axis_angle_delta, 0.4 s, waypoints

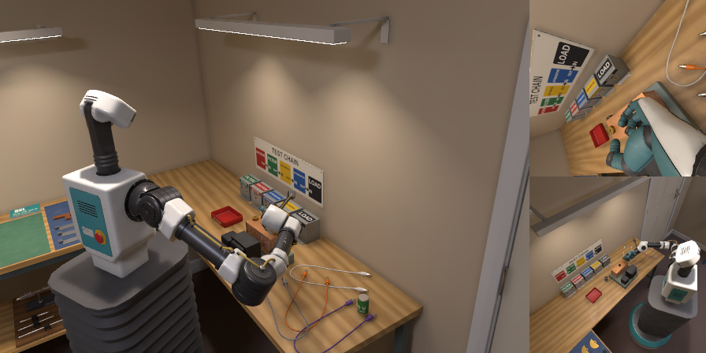R 458 -234 221, 45 89 -9, 51 -34 -79, 13, tips 17 27 107, 18 67 108, 6 43 74, -10 40 66, -21 39 60. Base. Camera -679 -1017 997, 75 51 -41, 54 -84 -6

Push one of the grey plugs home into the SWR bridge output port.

position: 1.1 -2.2 0.7; rotation: 0.80 0.27 -0.55 26.2; gripper: 1.3; thumb: 0.0 0.0 0.0; index: 0.0 0.0 0.0; middle: 0.0 0.0 0.0; little: 0.0 0.0 -0.1
base: 0.0 0.0 0.0
